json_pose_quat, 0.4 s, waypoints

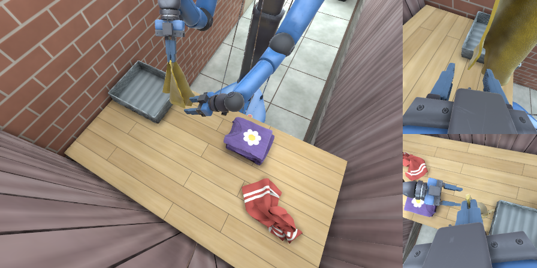R 610 -162 460, 56 25 -79, 41 -91 0, 4. L 651 -75 259, 14 -84 -53, -99 -16 0, 55. Base. Camera 1025 217 977, -35 -23 -91, -49 87 -3
{"right": {"position": [0.610, -0.162, 0.460], "rotation": [0.068, -0.925, -0.199, -0.317], "gripper": 0.004}, "left": {"position": [0.651, -0.075, 0.259], "rotation": [0.312, 0.666, -0.566, 0.371], "gripper": 0.055}, "base": [0.000, 0.000, 0.000]}

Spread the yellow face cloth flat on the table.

{"right": {"rotation": [0.068, -0.924, -0.201, -0.317], "gripper": 0.000}, "left": {"position": [0.652, -0.106, 0.242], "rotation": [0.312, 0.667, -0.566, 0.371], "gripper": 0.045}}
